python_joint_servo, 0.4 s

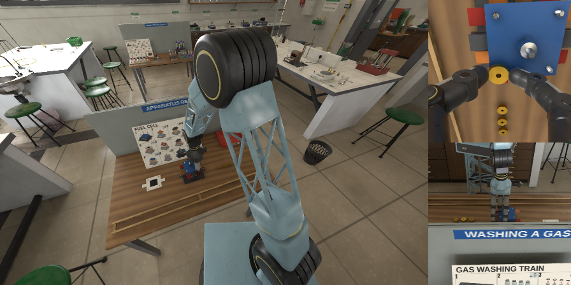R joints -34 29 -3 120 4 30 15, 533 290 893, 0 1 -100, 97 23 1, 24, tips 0 -26 175, 30 113 166, 0 21 177, -30 112 166. Torso joints 492. Camera 20 200 1643, 69 -2 -73, -3 -100 0
arm.servo_j([-0.598, 0.512, -0.059, 2.098, 0.064, 0.525, 0.256])
arm.gripper.move(0.024)
arm.move_thumb(0.000, -0.026, 0.175)
arm.move_index(0.030, 0.113, 0.166)
arm.move_middle(0.000, 0.021, 0.177)
arm.move_ring(-0.030, 0.112, 0.166)
torso.move(0.492)

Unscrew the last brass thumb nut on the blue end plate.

arm.servo_j([-0.790, 0.529, -0.288, 2.100, 0.277, 0.542, 0.943])
arm.gripper.move(0.028)
arm.move_thumb(0.000, -0.027, 0.174)
arm.move_index(0.030, 0.117, 0.163)
arm.move_middle(0.000, 0.025, 0.178)
arm.move_ring(-0.030, 0.117, 0.163)
